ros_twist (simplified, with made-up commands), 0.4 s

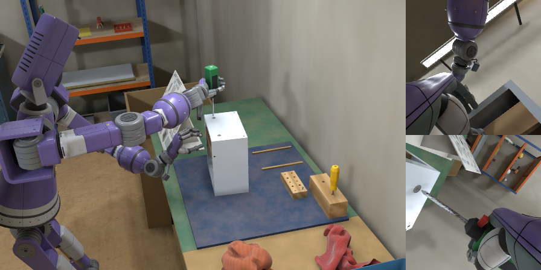R 732 176 1244, 96 27 -8, -28 96 -6, 0, tips 16 45 120, 20 59 121, 4 47 122, -12 58 121. L 603 79 1067, 100 3 0, 0 0 -100, 36, tips 15 -21 124, 21 -72 125, 4 -72 125, -12 -73 122. Base. Camera 343 -1516 1999, 15 86 -49, 98 -20 -6

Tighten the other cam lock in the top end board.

right_twist: {linear: {x: 0.001, y: 0.001, z: -0.014}, angular: {x: 0.00, y: -0.01, z: 0.00}}
right_gripper: {position: 0.000}
right_thumb: {thumb_x: 0.000, thumb_y: 0.000, thumb_z: 0.000}
right_index: {index_x: 0.000, index_y: 0.000, index_z: 0.000}
right_middle: {middle_x: 0.000, middle_y: 0.000, middle_z: 0.000}
right_ring: {ring_x: 0.000, ring_y: 0.000, ring_z: 0.000}
left_twist: {linear: {x: 0.000, y: 0.000, z: 0.000}, angular: {x: 0.00, y: 0.00, z: 0.00}}
left_gripper: {position: 0.036}
left_thumb: {thumb_x: 0.000, thumb_y: 0.000, thumb_z: 0.000}
left_index: {index_x: 0.000, index_y: 0.000, index_z: 0.000}
left_middle: {middle_x: 0.000, middle_y: 0.000, middle_z: 0.000}
left_ring: {ring_x: 0.000, ring_y: 0.000, ring_z: 0.000}
cmd_vel: {linear: {x: 0.000, y: 0.000}, angular: {z: 0.000}}
